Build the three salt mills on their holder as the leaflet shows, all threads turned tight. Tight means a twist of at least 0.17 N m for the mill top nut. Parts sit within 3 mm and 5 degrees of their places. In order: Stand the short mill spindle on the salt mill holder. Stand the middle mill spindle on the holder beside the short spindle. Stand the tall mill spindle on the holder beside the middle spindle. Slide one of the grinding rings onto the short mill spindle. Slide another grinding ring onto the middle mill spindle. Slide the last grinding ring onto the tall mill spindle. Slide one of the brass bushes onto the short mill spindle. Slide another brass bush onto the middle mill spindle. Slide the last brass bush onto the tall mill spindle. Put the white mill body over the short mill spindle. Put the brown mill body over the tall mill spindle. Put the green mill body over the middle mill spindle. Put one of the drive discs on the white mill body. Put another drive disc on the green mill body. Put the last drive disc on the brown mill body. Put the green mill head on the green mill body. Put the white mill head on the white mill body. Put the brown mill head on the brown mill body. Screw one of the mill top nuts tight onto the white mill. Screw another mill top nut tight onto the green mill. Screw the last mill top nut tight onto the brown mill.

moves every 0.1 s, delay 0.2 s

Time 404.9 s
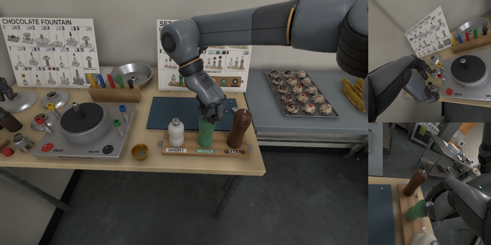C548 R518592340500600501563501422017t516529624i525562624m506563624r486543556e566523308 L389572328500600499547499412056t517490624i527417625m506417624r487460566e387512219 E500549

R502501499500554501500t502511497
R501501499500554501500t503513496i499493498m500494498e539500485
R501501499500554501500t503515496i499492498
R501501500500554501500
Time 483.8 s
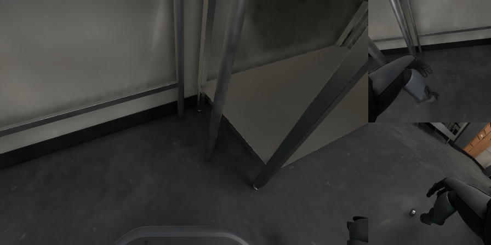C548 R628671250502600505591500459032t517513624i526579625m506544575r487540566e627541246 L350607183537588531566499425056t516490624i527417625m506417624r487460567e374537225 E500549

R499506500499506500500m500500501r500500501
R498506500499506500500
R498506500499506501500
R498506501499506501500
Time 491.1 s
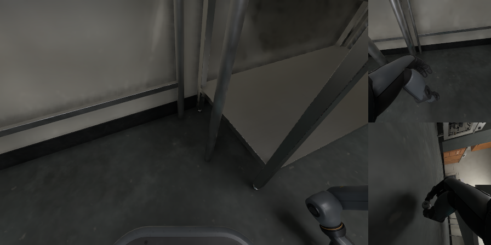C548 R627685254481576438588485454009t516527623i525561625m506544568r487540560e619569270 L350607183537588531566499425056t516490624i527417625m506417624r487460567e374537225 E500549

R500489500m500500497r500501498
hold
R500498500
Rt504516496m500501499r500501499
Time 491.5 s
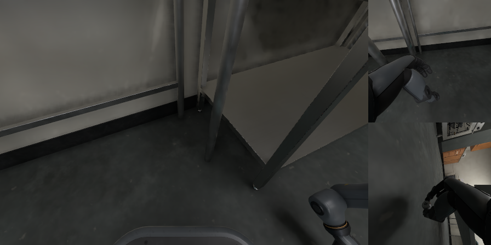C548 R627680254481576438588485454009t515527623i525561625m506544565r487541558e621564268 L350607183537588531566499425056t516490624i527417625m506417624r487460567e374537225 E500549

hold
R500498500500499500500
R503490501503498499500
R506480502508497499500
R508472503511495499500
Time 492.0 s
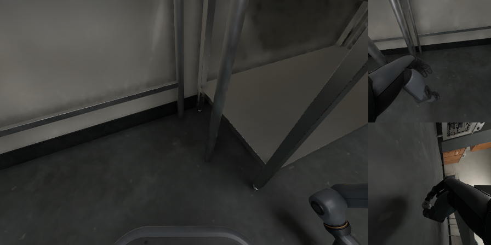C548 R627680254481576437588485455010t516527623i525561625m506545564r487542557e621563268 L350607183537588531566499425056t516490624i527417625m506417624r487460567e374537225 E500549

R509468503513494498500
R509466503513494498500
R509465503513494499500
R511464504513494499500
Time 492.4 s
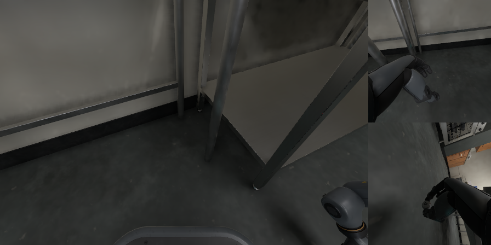C548 R631669256487585449591490459010t516527623i525561625m506545564r487542557e625549260 L350607183537588531566499425056t516490624i527417625m506417624r487460567e374537225 E500549

R514463506513494498500
R520462509512495498500
R524462512510496499500
R528463515508496499500e489482462
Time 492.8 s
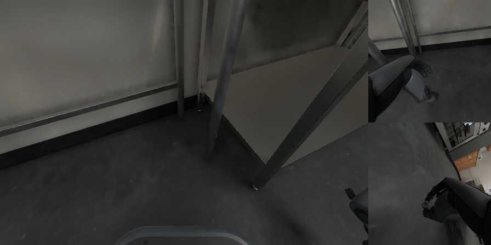C548 R636654258493594466594495466010t516527623i525561625m506545564r487542557e626533241 L350607183537588531566499425056t516490624i527417625m506417624r487460567e374537225 E500549

R532464517506497499500e490488468
R533465518505498499500t505516496r500501500
R533465519505498499500
R534465519505498499500
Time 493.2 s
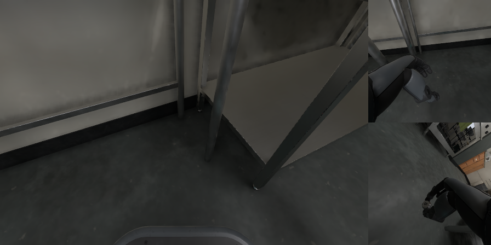C548 R648638265496598478596498471010t516527623i525561625m506545564r487542557e622524224 L350607183537588531566499425056t516490624i527417625m506417624r487460567e374537225 E500549

R534465519505498499500
R533465519506498499500
R533465518506498499500e498502492
R533465518505497499500
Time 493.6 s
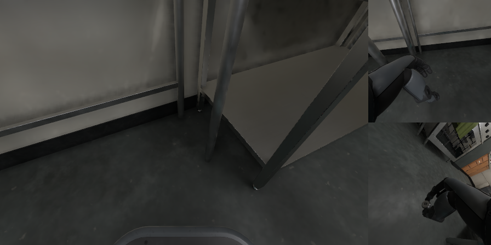C548 R663622273497599485597499474010t517527623i525561625m506545564r486543557e619522218 L350607183537588531566499425056t516490624i527417625m506417624r487460567e374537225 E500549

R533466518505497499500
R533466519505498499500
R532466519505498499500
R527471516505498499500
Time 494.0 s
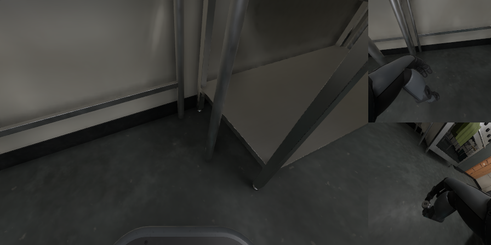C548 R677607282499600493597500478010t517527623i525561625m506545564r486543557e618522217 L350607183537588531566499425056t516490624i527417625m506417624r487460567e374537225 E500549

R520479511
R511489505502499499500
R504496502
hold
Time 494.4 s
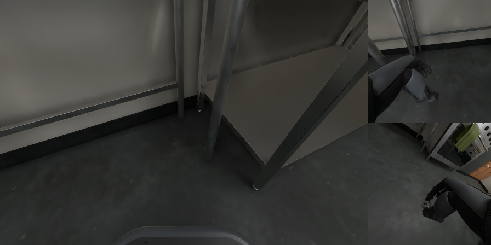C548 R689595289499600499598501480010t517527623i525561625m506545564r486543557e620523220 L350607183537588531566499425056t516490624i527417625m506417624r487460567e374537225 E500549

hold
hold
R499498500 L500498500
R499494500e501497499 L500494500e500495500
R500490500e501492499 L500490500e500490500
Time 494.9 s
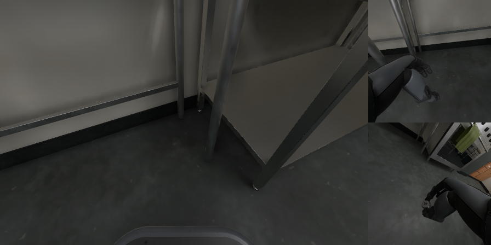C548 R690594289500600500598500481010t517527623i525561625m506545564r486543557e620523220 L350607183537588531566499425056t516490624i527417625m506417624r487460567e374537225 E500549

R500486500e500486500 L500487500e500486500
R500483500e500483501 L500484500e500483500
R500479500e500481500 L500479500e500480501
R500476500e500479499 L500475500e500478501
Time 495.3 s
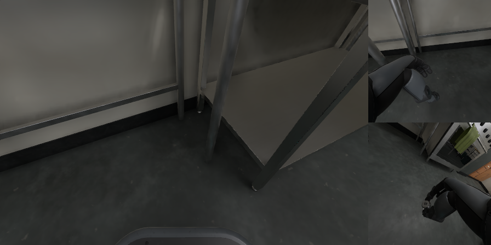C548 R690593289500600500598500481010t517527623i525561625m506545564r486543557e620523219 L350607183537588531566499425056t516490624i527417625m506417624r487460567e374537225 E500549

R500474500e500478499 L500474500e500476501
R500475500e500477500 L500476500e500476500
R500477500e500477500 L500478500e500477500
R500478500e500478501 L500479500e500478500
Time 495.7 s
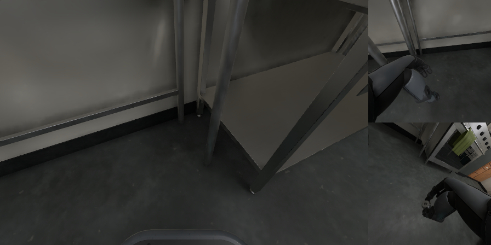C548 R690592289500600500598500481010t517527623i525561625m506545564r486543557e620524219 L350605183537588531566499425056t516490624i527417625m506417624r487460567e374537225 E500549

R500479500e500479500 L500479500e500479500
R500479500e500479500 L500479500e500479500
R500478500e500478500 L500478500e500479500
R500479500e500479501 L500479500e500479500
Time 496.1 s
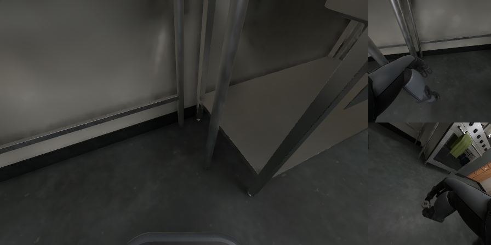C548 R690592289500600500598500481010t517527623i525561625m506545564r486543557e620523219 L350605183537588531566499425056t516490624i527417625m506417624r487460567e374536225 E500549

R500480500e500480500 L500481500e500480500
R500479500e500480500 L500480500e500480500
R500479500e500480500 L500480500e500480500
R500480500t503517495i499486495e500480500 L500480500e500480500
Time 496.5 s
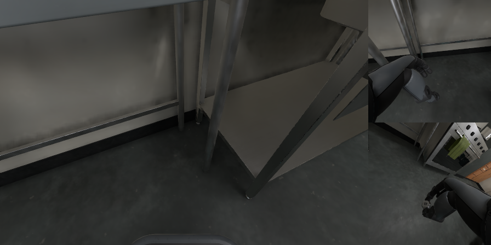C548 R690592289500600500598500481010t517527623i525561625m506545564r486543557e620523219 L350605183537588531566499425056t516490624i527417625m506417624r487460567e374536225 E500549

R500481500e500480501 L500481500e500481500
R500481500e500481500 L500481500e500481500
R500481500e500482500 L500481500e500481500
R500481499e500482500 L500481500e500481500
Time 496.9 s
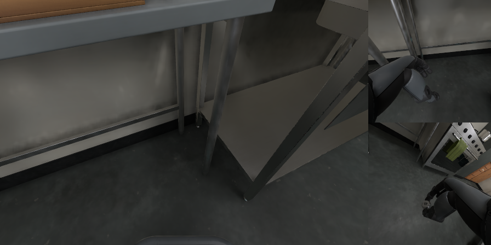C548 R690592289500600500598500481010t517527623i525561625m506545564r486543557e620523219 L350605183537588531566499425056t516490624i527417625m506417624r487460567e374536225 E500549

R500482500e500482500 L500482500e500482500
R500482500e500482500 L500482500e500482500
R500482500e500482500 L500482500e500482500
R500482500e500482500 L500483500e500483500
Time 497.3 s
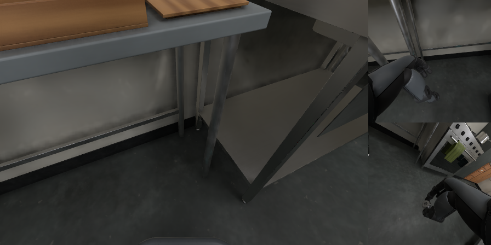C548 R690592289500600500598500481010t517527623i525561625m506545564r486543557e620523219 L350605183537588531566499425056t516490624i527417625m506417624r487460567e374536225 E500549

R500482500e500482500 L500482500e500482500
R500482500e501482500 L500483500e500482500
R500480500e500480500 L500480500e500480500
R500480500e500480501 L500480500e500481500
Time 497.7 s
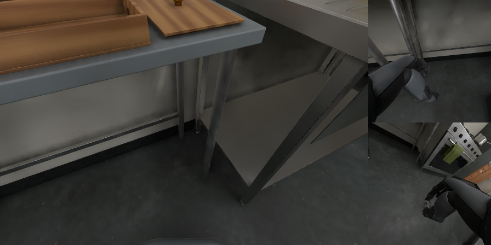C548 R690592289500600500598500481010t517527623i525561625m506545564r486543557e620523219 L350605183537588531566499425056t516490624i527417625m506417624r487460567e374536225 E500549

R500481500e500481500 L499481500e500482500
R500480500e500481500 L500481500e500481500
R500480500e500481500 L500481500e500480500
R500482500e500481500 L500482500e500481500
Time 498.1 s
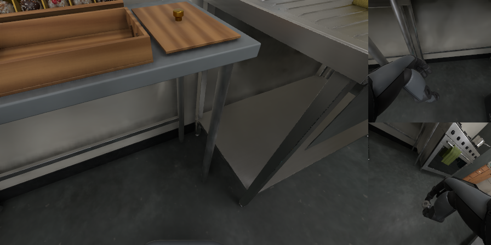C548 R690592289500600500598500481010t517527623i525561625m506545564r486543557e620523219 L350605183537588531566499425056t516490624i527417625m506417624r487460567e374536225 E500549

R500485500e501481501 L500485500e499483500
R500489500e501483502 L500489500e499486499
R500492500e500489501 L500493500e499491499
L500496500
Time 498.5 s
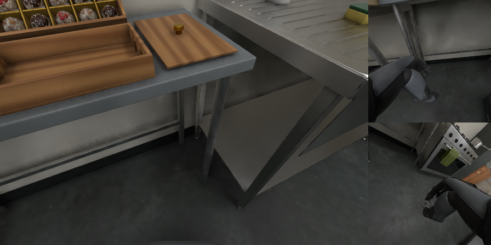C548 R690593289500600500598500481010t517527623i525561625m506545564r486543557e620523219 L350606183537588531566499425056t516490624i527417625m506417624r487460567e374537225 E500549

hold
hold
hold
hold
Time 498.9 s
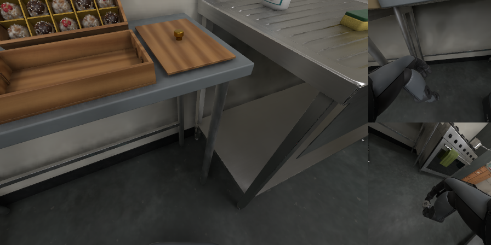C548 R690594289500600500598500481010t517527623i525561625m506545564r486543557e620523220 L350607183537588531566499425056t516490624i527417625m506417624r487460567e374537225 E500549

L500499500
R500496500e500497500 L500496500e500497500
R500492500e500492500 L500492500e500492500
R500488500e500488500 L500489500e500488500
R500484500e500484500 L500485499e500485500
R499481500e500481500 L500481500e500481500
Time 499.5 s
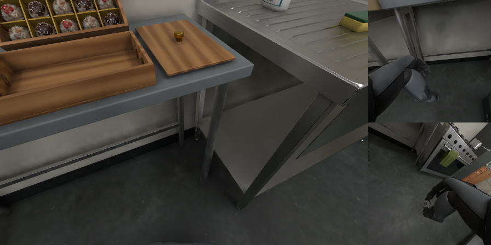C548 R690594289500600500598500481010t517527623i525561625m506545564r486543557e620523220 L350607183537588531566499425056t516490624i527417625m506417624r487460567e374537225 E500549

R500477500e500479500 L499477500e500478500
R500474500e500479500 L500474500e500477501
R500474500e500479499 L500474500e500477501
R500476500e500478500 L500477500e500477500
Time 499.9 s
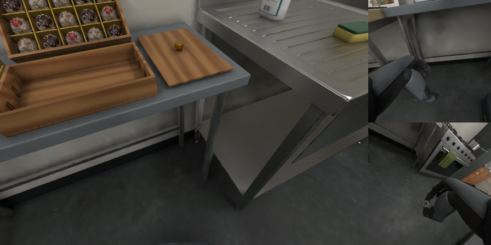C548 R690593289500600500598500481010t517527623i525561625m506545564r486543557e620523219 L350606183537588531566499425056t516490624i527417625m506417624r487460567e374537225 E500549

R500478500e500478501 L500479500e500478500
R500479500e500479501 L500480500e500479500
R500479501e500480500 L500479500e500479500
R500480500e500480500 L500480500e500480500
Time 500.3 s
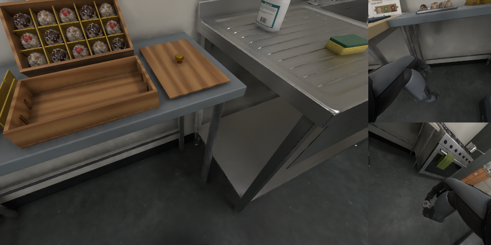C548 R690592289500600500598500481010t517527623i525561625m506545564r486543557e620523219 L350605183537588531566499425056t516490624i527417625m506417624r487460567e374536225 E500549

R500481500e500480500 L500481500e500481500
R500479500e500480500 L500480500e500480500
R500479500e500480500 L500479500e500480500
R500480500e500480500 L500480500e500480500
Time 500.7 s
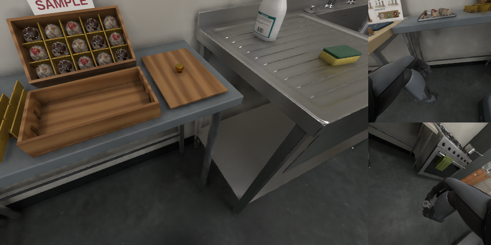C548 R690592289500600500598500481010t517527623i525561625m506545564r486543557e620523219 L350605183537588531566499425056t516490624i527417625m506417624r487460567e374536225 E500549

R500479500e500480500 L500480500e500480500
R500479500e500480500 L500480500e500480500
R500480500e500480500 L500480500e500480500
R500481500e500480500 L500481500e500480500
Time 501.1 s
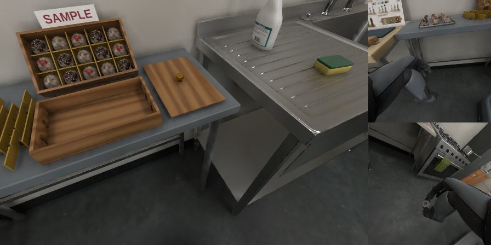C548 R690592289500600500598500481010t517527623i525561625m506545564r486543557e620523219 L350605183537588531566499425056t516490624i527417625m506417624r487460567e374536225 E500549

R500480500e500480500 L500480500e500480500
R500480500e500480500 L500480500e500480500
R499479500e500480500 L499479500e500480500
R499480500e500480500 L500480500e500481500
